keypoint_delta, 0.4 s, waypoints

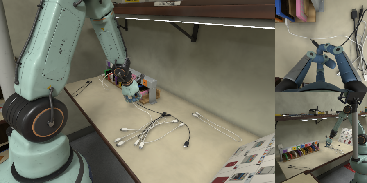R -13 443 747, 23 90 38, 18 34 -92, 11, tips 0 29 102, 5 -2 143, -6 -2 142. Base. Camera 536, 0 46 89, 100 -1 0

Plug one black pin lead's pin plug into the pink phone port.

R429528567571484477541492473t500500500i487498493m512498493 B501500500
